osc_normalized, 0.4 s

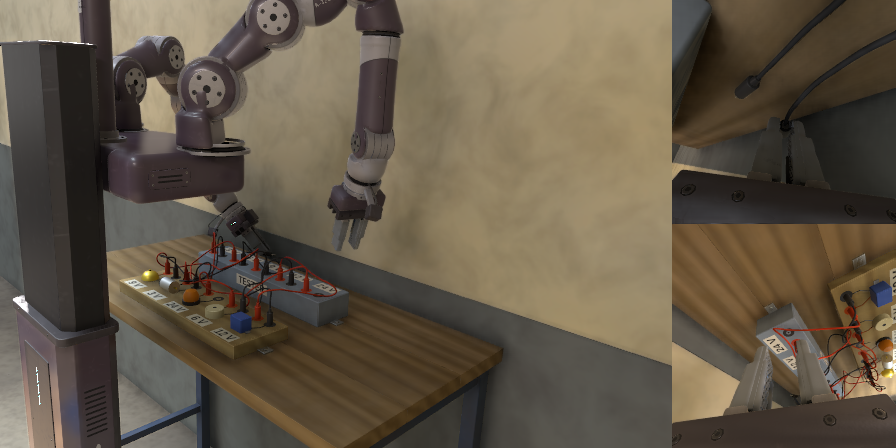R 289 -312 1037, 13 35 -93, -94 33 -1, 27. L 484 195 862, 33 -59 -74, 85 52 -4, 11. Base. Camera -512 -1049 1348, 70 67 -25, 70 -71 5

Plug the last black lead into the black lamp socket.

[-0.002, 0.000, 0.001, 0.000, 0.000, 0.000, 0.42, -0.137, -0.131, 0.394, 0.131, 0.356, 0.244, 1.00, 0.000, 0.000, 0.000]
